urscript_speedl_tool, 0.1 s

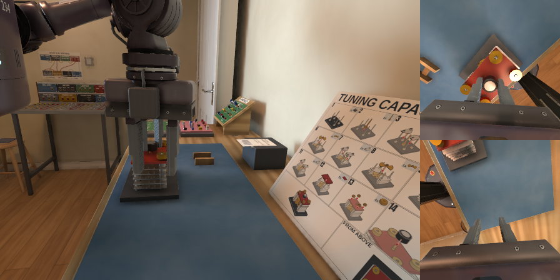R -75 135 312, 0 100 0, 100 0 -5, 38. L -138 177 540, 0 100 0, -68 0 -73, 31. Base. Camera 1148, 1 29 96, 100 -4 0

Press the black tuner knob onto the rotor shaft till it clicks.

speedl(in_tool([0.000, 0.000, 0.000, 0.00, 0.00, 0.00]), a=5) # right
rq_move(167) # right
speedl(in_tool([0.001, -0.001, 0.005, 0.00, 0.00, 0.00]), a=5) # left
rq_move(153) # left
set_base([0.000, 0.000, 0.00])
